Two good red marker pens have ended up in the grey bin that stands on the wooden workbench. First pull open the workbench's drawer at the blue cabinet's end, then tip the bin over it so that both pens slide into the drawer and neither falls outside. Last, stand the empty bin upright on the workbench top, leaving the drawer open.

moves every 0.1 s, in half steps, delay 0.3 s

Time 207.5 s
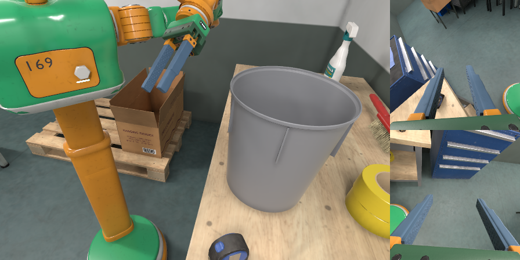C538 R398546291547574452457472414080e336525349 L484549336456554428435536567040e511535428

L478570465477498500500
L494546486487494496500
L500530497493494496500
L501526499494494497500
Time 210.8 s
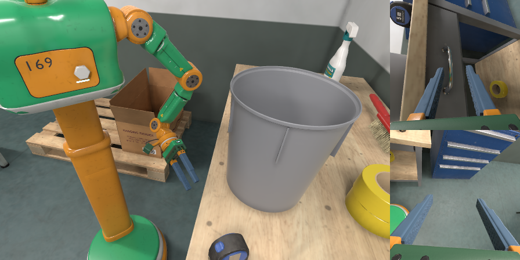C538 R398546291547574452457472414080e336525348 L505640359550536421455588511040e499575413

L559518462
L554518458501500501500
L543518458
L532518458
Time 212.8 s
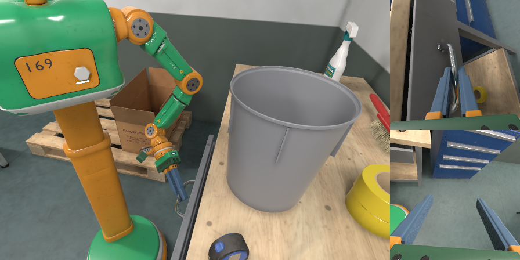C538 R398546290547575453457472414080e336525349 L496647351541551424438576518012e499576410

L397492532502498521500
L403494529500498517500
L414496526500496511500
L430498521500496508500
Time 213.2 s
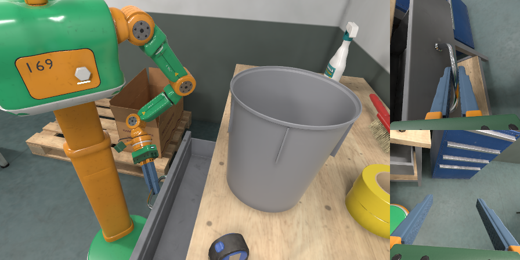C538 R399546290547575453457472414080e336525349 L474647357530562427425562522012e493579413

L441500518499498510500
L445500517499498513500
L463500512502498510500
L485500507
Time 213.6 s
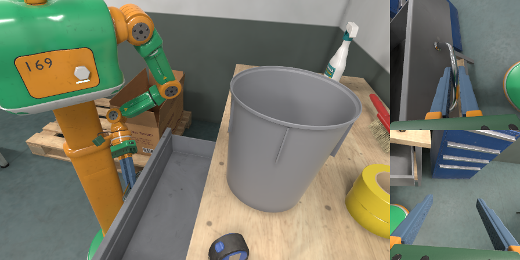C538 R398546290547575453457472414080e336525349 L456647361527566429420556521012e482583414

L497500503
hold
hold
L500500503497500503518
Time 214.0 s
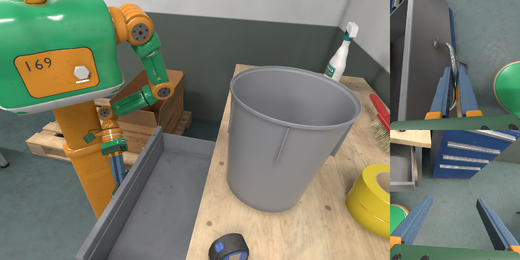C538 R398546290547575453457472414080e336525348 L448647363524568431417551522012e478584415

hold
hold
L501500501
hold
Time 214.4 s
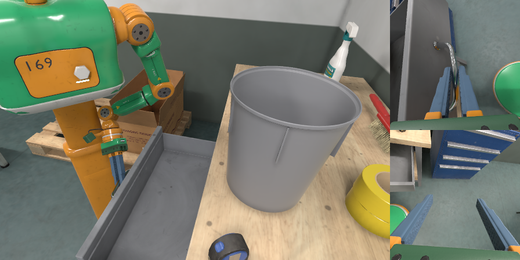C538 R398546290547575452457472414080e336525348 L448647363523568430417551522023e478584415

L503500500
L497486514500500506500
L485458544500502520500
L486432555502502530500
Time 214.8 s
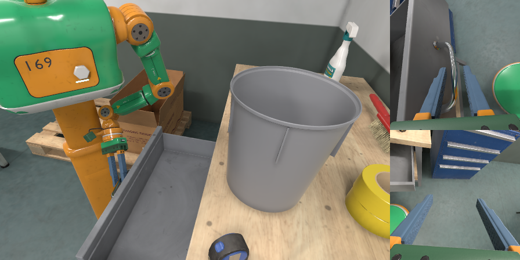C538 R398546291547574452457472414080e336525348 L448647364523567430416550521030e478584415

L502414538503500531500
L522412515501502531500
L538428495491506530500
L546444481486508531500
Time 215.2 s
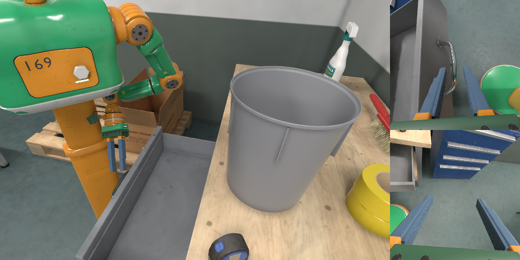C538 R398546291547574452457472414080e336525348 L445636372511572431410536523030e485579421

L550456468486510531500
L556462456491512533500
L560464447498512531500
L561462442503512528520
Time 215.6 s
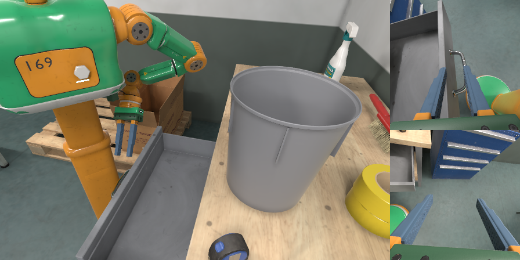C538 R398546291547574452457472414080e336525349 L453621371489569428405514527030e503564423

L561460442509512525500
L557460449513508518500
L545464462512502511500
L532466470507500507500
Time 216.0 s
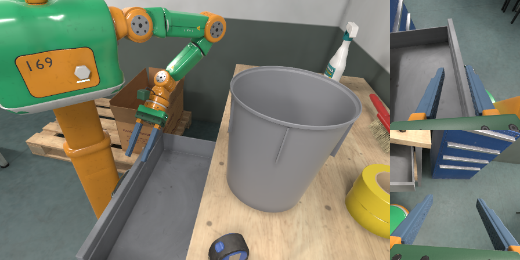C538 R398546291547574452457472414080e336525349 L466612359466564431407491537048e515541422

L528468471507500504500
L529460470510498504500e509448464
L536444465514498505500e502426458
L539426465518496504500e485408464
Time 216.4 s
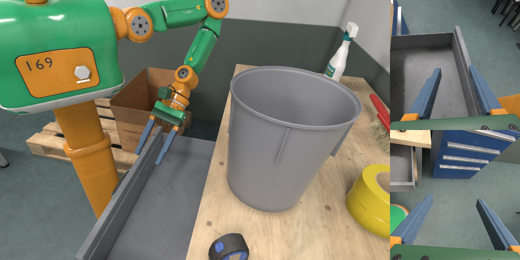C538 R398546291547574452457472414080e336525349 L475604352458567439410480539050e515529421

L536412471518492498500e461402477
L532404484518486495500e439404494
L527400492517482494500
L527400498514480491500e420434523
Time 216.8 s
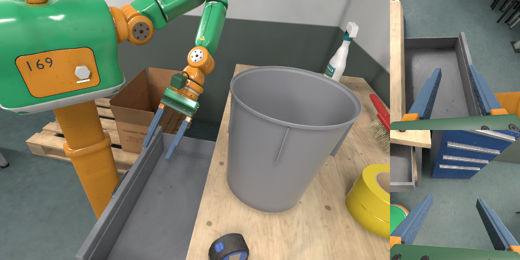C538 R398546290547574452457472414080e336525349 L483590345457574448410472534050e515512412

L527402504511476488500e421458535
L531408508510472484500e434480542
L537416511508470483500e454498542
L545426508504468484500e475508532
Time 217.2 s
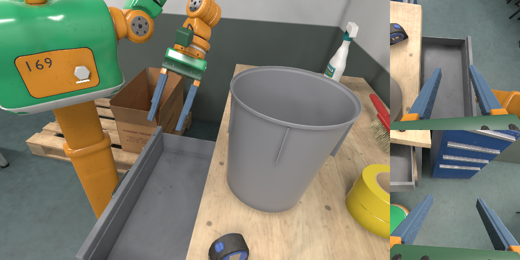C538 R398546290547575452457472414080e336525348 L489569344470584454405475518050e498493413

L552436503501468484500e489508520
L562448502501470482500e496504507
L574460499501470479500e501500499
L583474500500470477500e510500493
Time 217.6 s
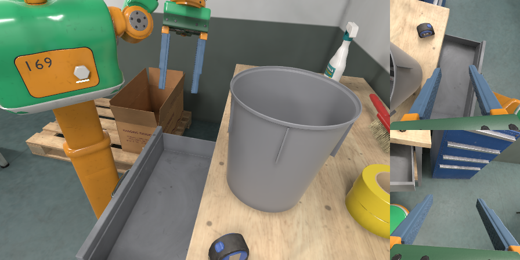C538 R398546291547574452457472414080e336525348 L497551346492589455401488493050e487491421

L591492501501472476500e518502490
L575500503501478479500e517502491
L538500501e507500496
Le501500499
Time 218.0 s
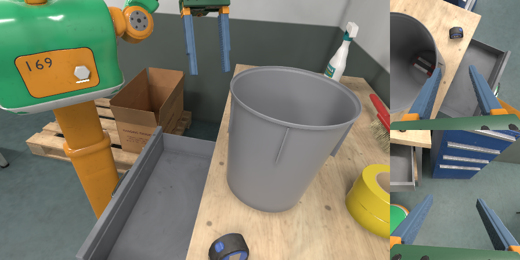C538 R398546291547574452457472414080e336525348 L513543347516589457404503471050e487491421

hold
L499500501
L505520491e515502493
L516552471501500499500e543510475
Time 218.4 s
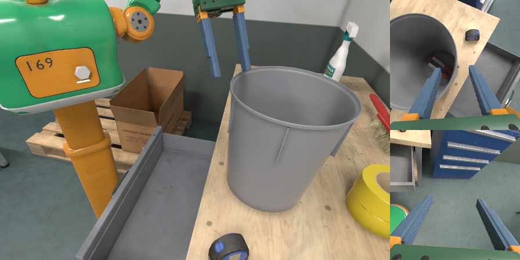C538 R398546291547575452457472414080e336525348 L520543347525587458407510465050e490491420

L523574461e560518463
L525580460e563526461
L522572466500500500500e552524461
L516556474e532514464
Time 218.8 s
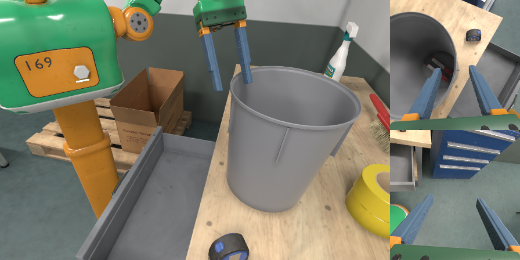C538 R398546291547574452457472414080e336525349 L522550343526588459407511465050e494492417

L508536483e515506476
hold
L500502500
hold
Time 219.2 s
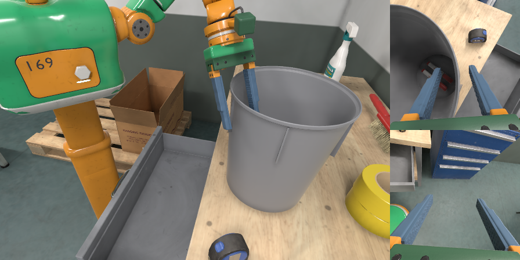C538 R398546290547575452457472414080e336525349 L527565335525588460407511465050e505496409

L500500503500500500460
L499500501500500500460
L500500500500500500462
hold
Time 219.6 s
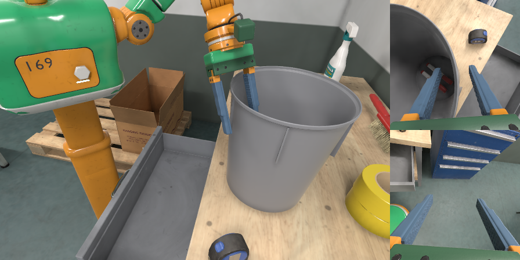C538 R398546291547574452457472414080e336525348 L527566335525588459407511465048e506497407

hold
hold
L500490503
L501472504
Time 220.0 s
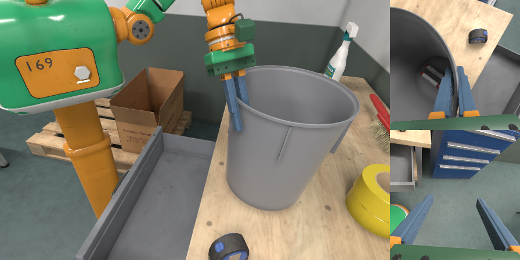C538 R398546290547575452457472414080e336525348 L527566335526588460407511466008e506497407

L506452506499502499500
L509436505500508494500
L504442504500508494500
L500470500
